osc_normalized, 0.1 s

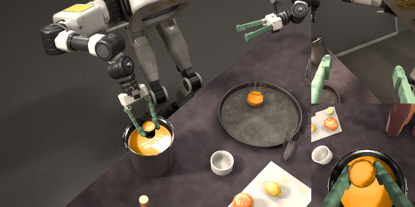R 763 -385 240, 64 9 -76, 14 -99 0, 42. L 455 200 204, -20 -96 -19, -86 26 -43, 124. Camera 1684 -681 1585, -59 21 -78, 42 91 -7

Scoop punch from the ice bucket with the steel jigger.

[0.000, 0.000, 0.000, 0.000, 0.000, 0.000, 0.43, 0.000, 0.000, 0.000, 0.000, 0.000, 0.000, -1.00]
